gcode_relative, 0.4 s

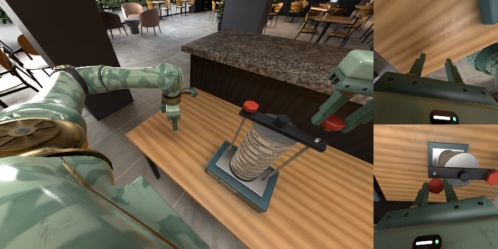R 483 -65 389, 0 0 -100, -28 96 0, 36. L 408 328 174, 1 -1 -100, -69 -73 0, 50. Base. Camera 159 51 575, 51 43 -74, 64 -77 0

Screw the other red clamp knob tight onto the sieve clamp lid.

T1 G91 G1 X-8.4 Y-2.5 Z-6.3 A0.0 B-0.1 C0.2 S0.0
